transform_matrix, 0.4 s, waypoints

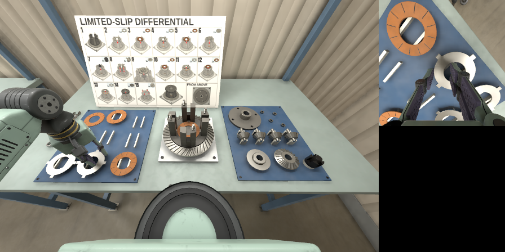R 447 341 32, 0 0 -100, -70 71 0, 35. Base. Head 0 50. Camera 233 0 458, 64 0 -77, 0 -100 0
matrix: -0.714 -0.700 -0.001 0.447 -0.700 0.714 0.003 0.341 -0.001 0.002 -1.000 0.032; gripper: 0.035
base: 0.000 0.000 0.000
head: 0.001 0.873

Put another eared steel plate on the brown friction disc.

matrix: -0.707 -0.707 0.000 0.485 -0.707 0.707 0.000 0.233 0.000 0.000 -1.000 0.134; gripper: 0.029
